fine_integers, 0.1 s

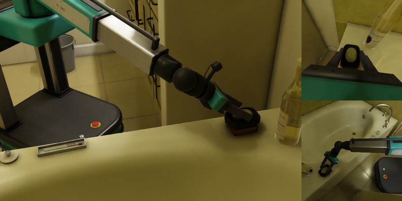R 901 71 71, 51 59 -62, 76 -65 0, 66. Camera 1225 -916 814, -48 67 -57, 83 56 -4
90130,7095,7120,-23101,-10547,-11206,6585

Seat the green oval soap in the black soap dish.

89360,6302,8889,-23103,-10548,-11208,6586
